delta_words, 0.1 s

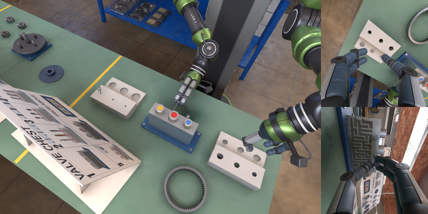R 88 562 380, -47 -9 -88, 19 -98 -1, 2, tips 0 -9 146, 12 10 147, -12 9 147. L 286 488 187, 3 100 -1, -100 3 -1, 33, tips 0 25 146, 12 -24 147, -12 -24 147. Base. Camera 1490, 3 84 53, 100 -4 0

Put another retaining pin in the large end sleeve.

R left 4 near 6 close 2t500504499i500497499m500497499 L right 0t500501500i500500500m500500500 B500500500
